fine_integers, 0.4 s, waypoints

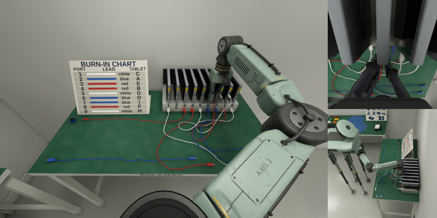R 772 -256 940, -1 0 -100, 1 -100 0, 11. Base. Head 0 43. Camera 238 0 1353, 73 0 -69, 0 -100 0
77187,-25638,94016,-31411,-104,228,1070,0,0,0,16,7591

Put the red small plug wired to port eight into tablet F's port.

78247,-25637,94024,-31425,-125,30,12,8,1,1,20,7591
